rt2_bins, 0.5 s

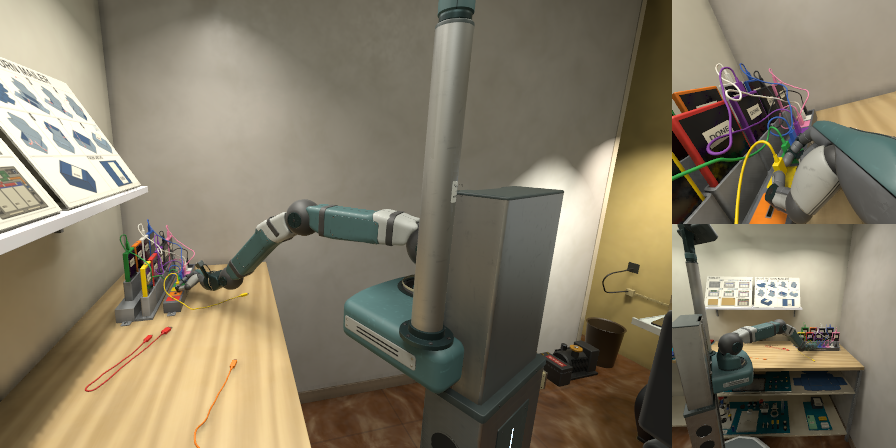R 811 368 40, 41 80 -44, 90 -43 6, 4, tips 21 33 107, 19 59 107, 7 45 62. Base. Camera -358 616 501, 76 -62 -20, -63 -78 3

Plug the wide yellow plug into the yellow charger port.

0 128 127 130 126 127 127 255 128 128 128 128 128 128 128 128 128 128 128 128
